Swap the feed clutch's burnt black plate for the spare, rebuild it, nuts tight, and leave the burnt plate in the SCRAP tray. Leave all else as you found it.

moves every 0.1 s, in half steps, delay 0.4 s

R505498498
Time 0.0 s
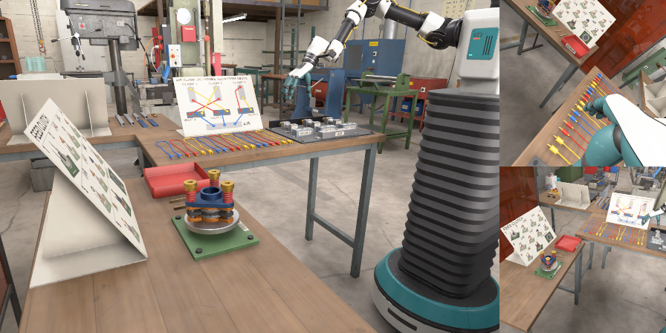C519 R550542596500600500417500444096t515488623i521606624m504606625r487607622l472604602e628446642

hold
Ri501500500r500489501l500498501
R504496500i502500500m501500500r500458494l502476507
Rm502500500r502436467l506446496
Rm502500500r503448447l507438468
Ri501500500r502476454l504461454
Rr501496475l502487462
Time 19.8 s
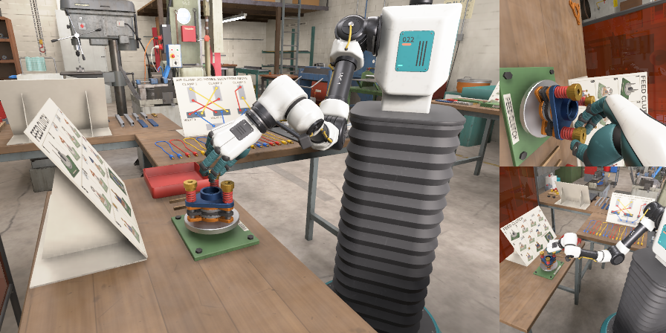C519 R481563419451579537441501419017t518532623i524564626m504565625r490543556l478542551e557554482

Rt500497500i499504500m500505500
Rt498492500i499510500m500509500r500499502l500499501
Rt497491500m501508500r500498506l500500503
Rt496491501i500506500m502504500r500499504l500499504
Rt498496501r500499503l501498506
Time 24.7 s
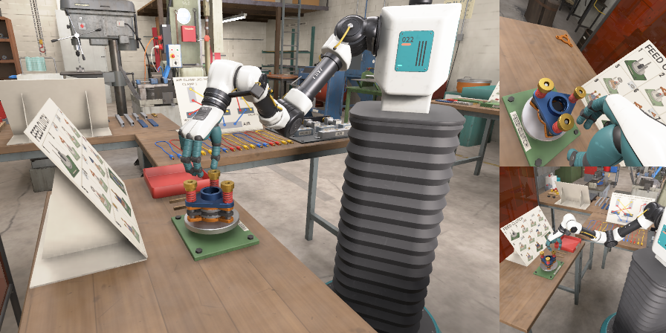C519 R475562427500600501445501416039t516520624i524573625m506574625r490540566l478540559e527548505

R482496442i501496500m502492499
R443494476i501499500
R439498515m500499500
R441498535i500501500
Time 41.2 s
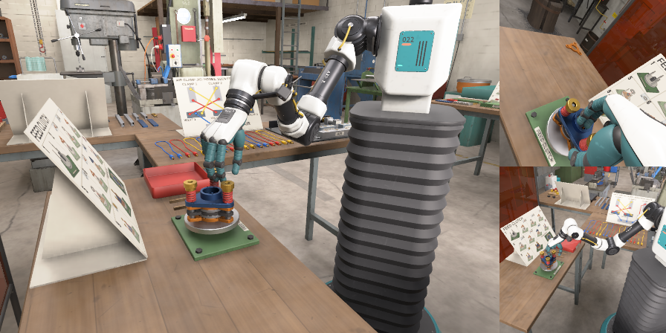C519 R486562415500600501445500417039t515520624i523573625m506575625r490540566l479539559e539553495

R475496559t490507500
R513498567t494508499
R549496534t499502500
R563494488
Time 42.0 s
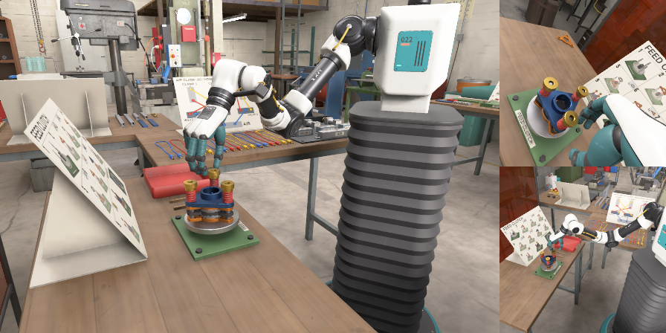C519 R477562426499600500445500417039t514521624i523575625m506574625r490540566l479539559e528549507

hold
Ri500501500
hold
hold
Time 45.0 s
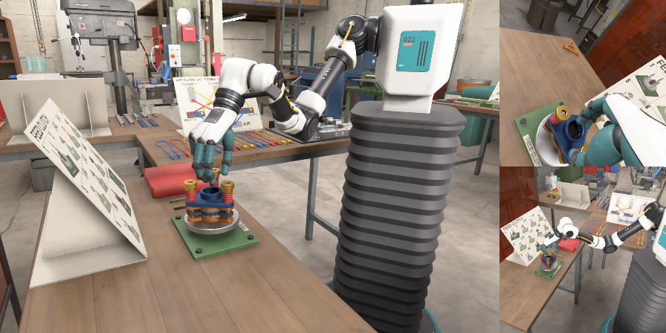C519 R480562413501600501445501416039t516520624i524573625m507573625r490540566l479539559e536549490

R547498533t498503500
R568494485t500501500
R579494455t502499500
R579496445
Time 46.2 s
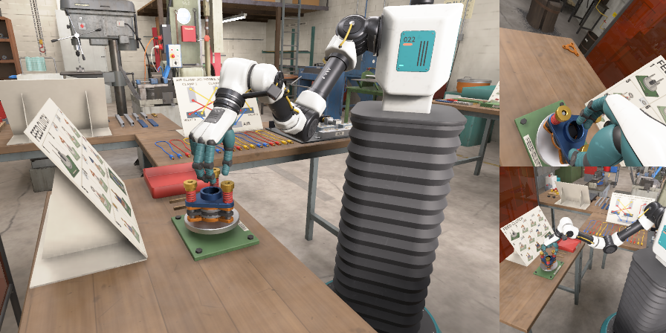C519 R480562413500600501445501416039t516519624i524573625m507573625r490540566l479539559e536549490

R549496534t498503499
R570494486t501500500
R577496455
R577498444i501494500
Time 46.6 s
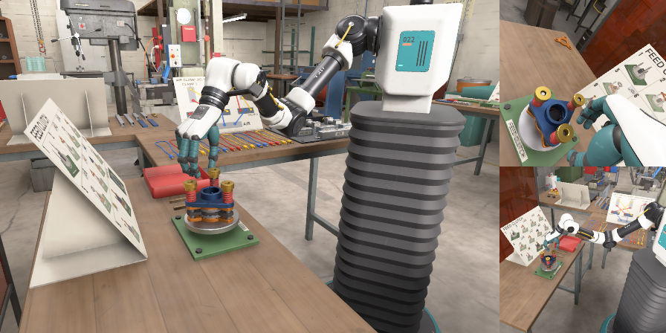C519 R473561423500600501445501417040t515519625i524574625m507573625r490540566l479539559e528547500

R533498442i500491499
R476494446i500498500
R442494478
R439498513i500501500
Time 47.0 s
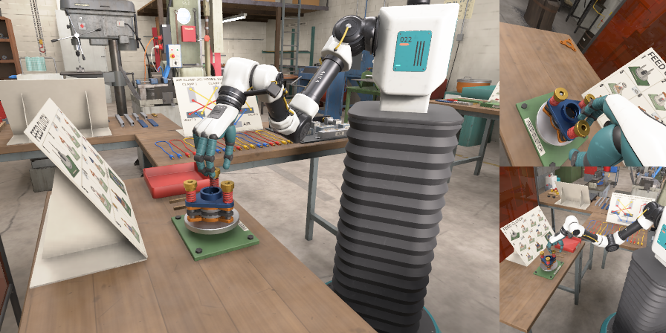C519 R484561421500600500444500417044t514520624i524577625m506581626r490540566l479539559e534552501

R444498534i500501500
R453496538
R493498529t490506499
R539498511t494509499
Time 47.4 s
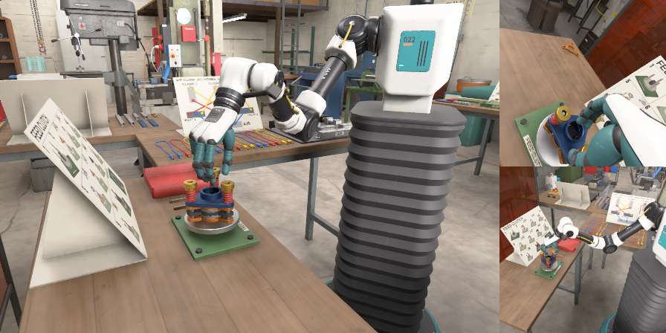C519 R480561413500600501445501416039t516519625i524573625m507573625r490540566l479539559e536548490

R549498502t499503499
R526494499t499500500
Rt501499500
hold
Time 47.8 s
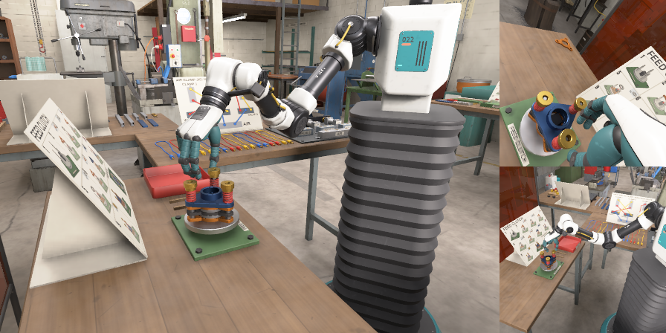C519 R475561419500600500445500417040t516519624i524574625m507573625r490540566l479539559e530547497

hold
hold
hold
R503496503
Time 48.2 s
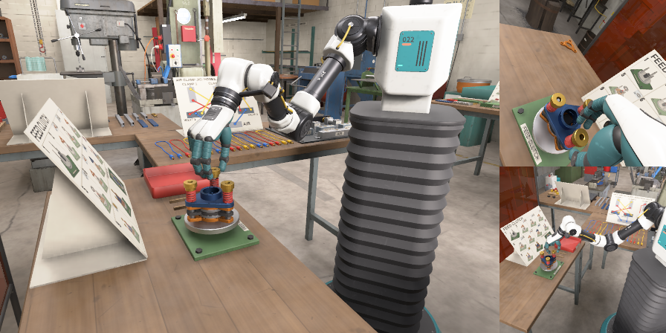C519 R480561419500600500445500416038t514520624i524574625m507573625r490540566l479539559e533550497

hold
hold
hold
Rt500504500i500496500m500496500
hold
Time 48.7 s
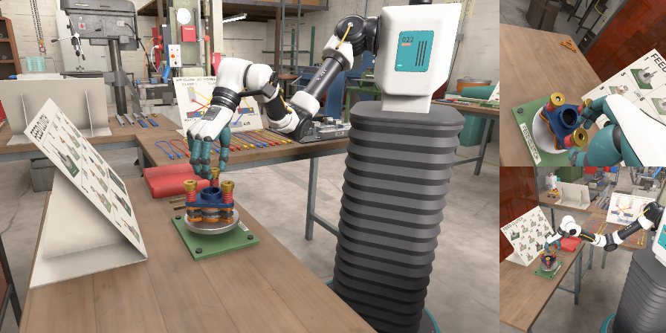C519 R480561419500600500445500416039t515520624i524574625m507573625r490540566l479539559e533550498

Ri500496500m500496500
Rt500504500i500496500m500496500
Ri500496500m500496500
Rt500503500i500496500m500496500
Rt500503500i500496500m500496500
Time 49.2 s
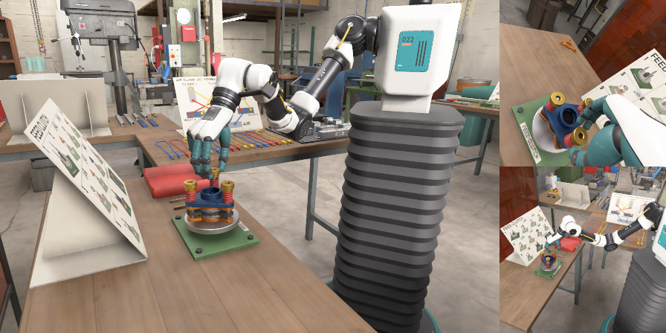C519 R480561419500600500445500416033t515522624i524571625m507571625r490540566l479539559e532550498

Rt500503500i500496500m500496500
Rt500499500i500495500m499500500
Rt500503499i500499499m499499499
Rt501511497i499496498m499495498r500501498l500501498
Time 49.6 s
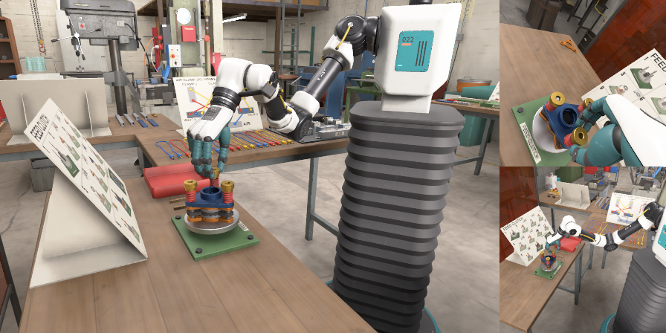C519 R480561419500600500445500416025t515526624i524566625m507566625r490540566l479539559e532550498

Rt502518495i499493497m500492497r500500497l501500497
Rt501513497i499494499m500494498
R502496501r500500497l501500497
Rt501512497i499493498m500494498r500500497
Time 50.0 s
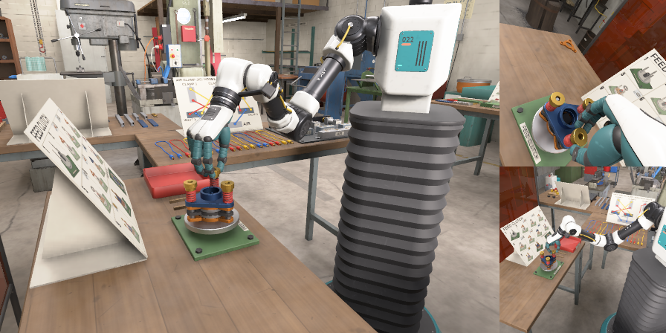C519 R479561419500600500445500416023t515526624i524564625m506565625r490540566l479539559e532550498

Rt501513497l500500498
Rr500500497l500500498
Rt501514496m500493498l500501498
R504494501t502515496r500501497l500501498
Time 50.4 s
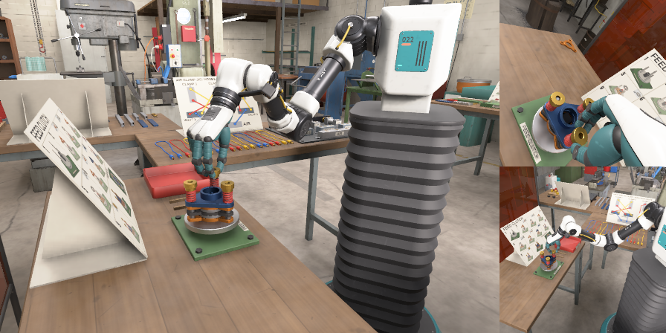C519 R480561419500600500445500416021t515528624i524564625m506564625r490540562l479539556e532550498

R504494501500478500500l500501498
R503494499500442500500t502516496i498493498m499493497r500501498
R502494501500414500500l500501499
R502494501498404499500t502518494i498492497m499491496r500501499
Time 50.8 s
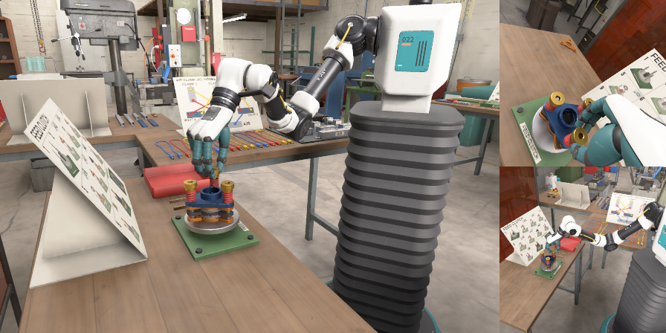C519 R479561419500600500445500416020t515528624i524563625m506564625r490540559l479540553e532550498

R502494501498402499500i499491497l500501499
R502494501498400499500r499501499
R504494501498404499500r499501499
R502494501500408500500
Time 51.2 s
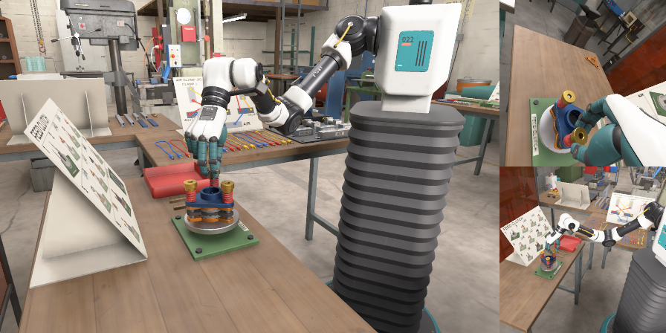C519 R479561419500600501485501401020t515529624i523564625m506563625r490541557l478541551e526546501

R504494500500422500500
R504492500500454500500
R504490501
R504486501500498500500
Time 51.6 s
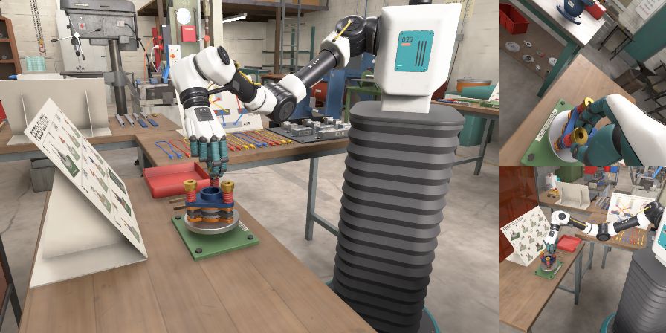C519 R479561419500600500551500414020t516529624i524564625m505563625r490542556l478542551e519535494

R504482501t500517495r500501500
R504478501
R504476501
hold
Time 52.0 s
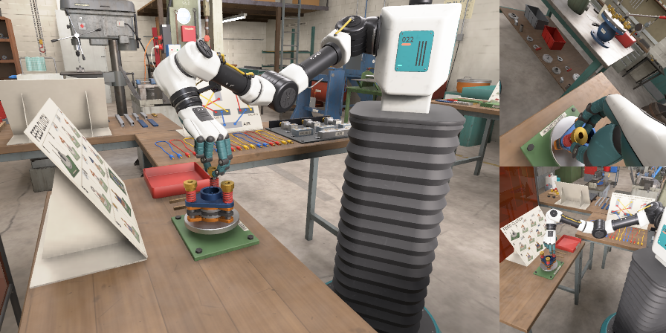C519 R479561419500600500573500432020t516529624i524564625m505563625r490542556l478542551e518525484

R503492503
hold
hold
hold
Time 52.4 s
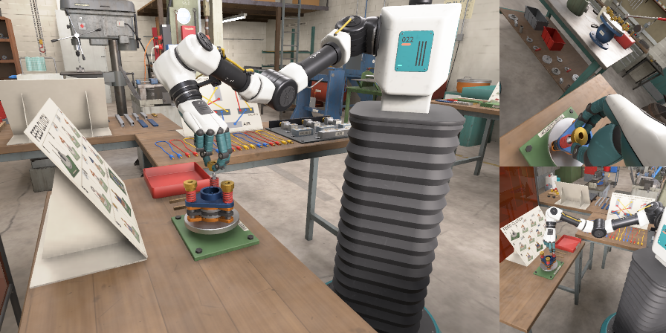C519 R479557419500600500573500432020t515529624i524564625m505563625r490543556l478542551e518524484

hold
R506496502
hold
hold
R504494501
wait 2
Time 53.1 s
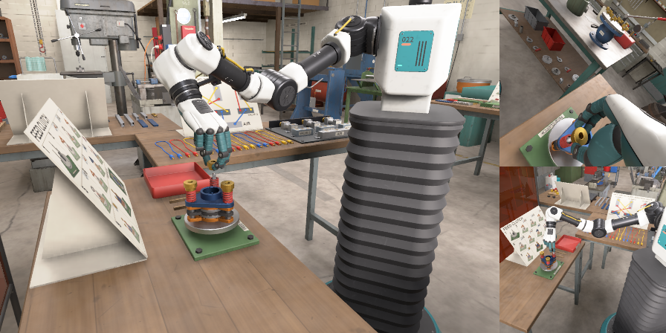C519 R479557419500600500573500432020t515529624i524564625m505563625r490543556l478542551e518524484

R512490492500512500500
R522482476500526500500
R530480467500536500500
R533480464500538500500
R533484464499540502500
R531486463499540502500
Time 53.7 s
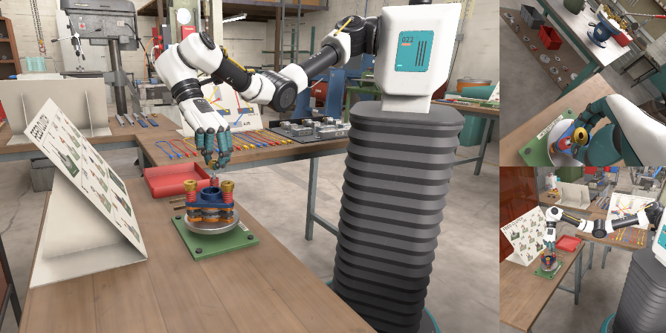C519 R481556418500600500569500428020t515529624i524564625m505563625r490543556l478542551e518525484

R531492465500538500500
R529492464500538500500
R531498465500538500500
R531500463497540501500
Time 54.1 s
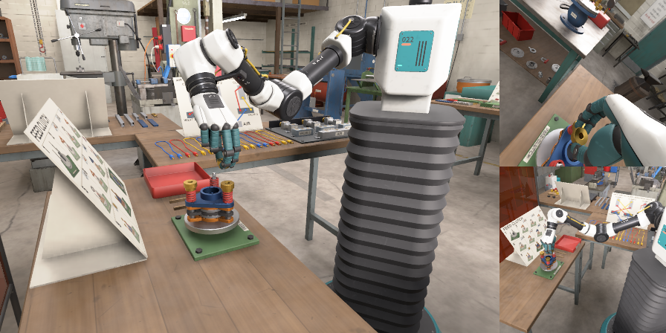C519 R487553410500600500547500412020t515529624i524564625m505563625r490543556l478542551e522531485

R531510465499540502500
R531520465500538500500
R531536465500538500500t500518495m501492497
R531556465499538502500
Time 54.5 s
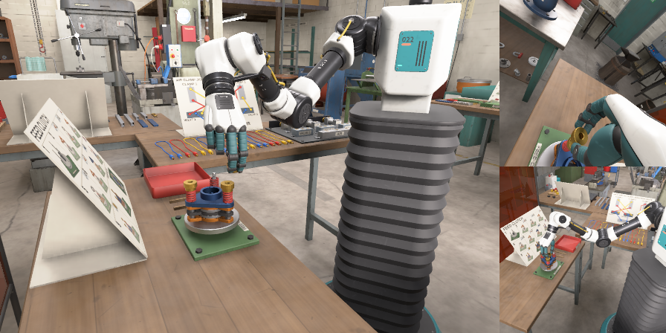C519 R492553402500600501521500402020t515529624i524564625m505563625r490543556l478542551e529536481

R531574465501538503500
R531584463500538500500
R527586470500532500500
R519582479499522502500
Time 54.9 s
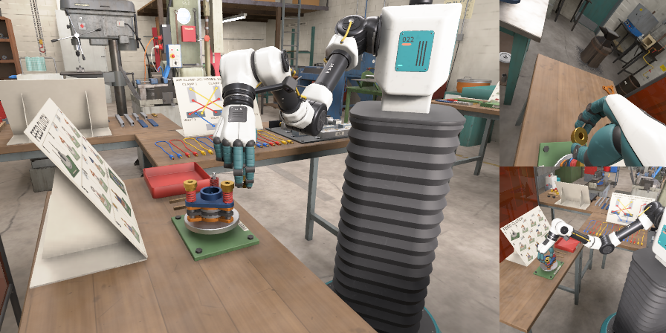C519 R498559395501600500493500400020t514529624i524564625m506563625r490543556l478542551e539541477

R510574491499512502500
R505564498499506502500
R502546501
R504532501
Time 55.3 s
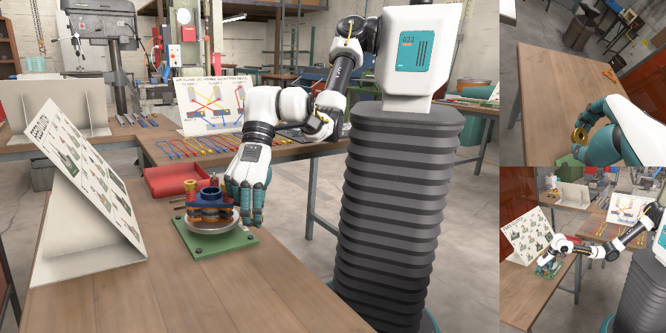C519 R503576388501600500469501405020t514529624i524563625m507564625r490543556l478542551e551547474

R502514501t503518494i498492498m499491496
hold
hold
Rt501512497i499494499m500494498
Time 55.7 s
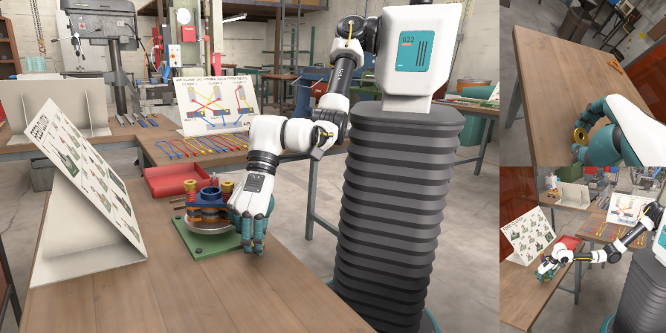C519 R504589387500600500465500406020t514529624i524563625m507564625r490543556l478542551e555549475

Rt500503500i500498500m500499500
Rt499498500i500501500m500502500
Rt499496500i500503500m500504500
Rt500494500i500507500m500507500r500500501l500500501
